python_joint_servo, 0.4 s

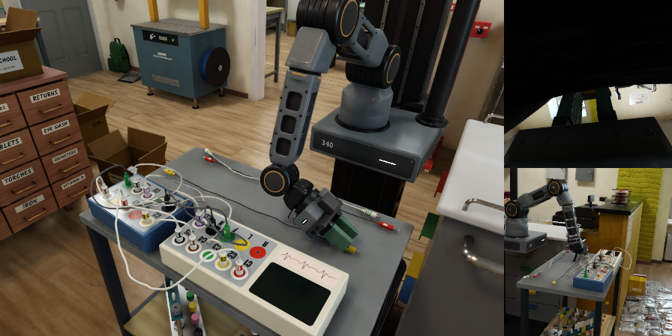R joints 5 55 109 76 65 18, 461 134 872, -2 88 -47, -100 -2 0, 21. Torso joints 558. Base. Camera 1004 283 1372, -69 -50 -53, -59 81 1
arm.servo_j([0.079, 0.959, 1.896, 1.328, 1.135, 0.318])
arm.gripper.move(0.021)
torso.move(0.558)
base.move(0.000, 0.000, 0.000)

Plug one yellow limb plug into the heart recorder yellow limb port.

arm.servo_j([0.078, 0.977, 1.886, 1.332, 1.133, 0.308])
arm.gripper.move(0.008)
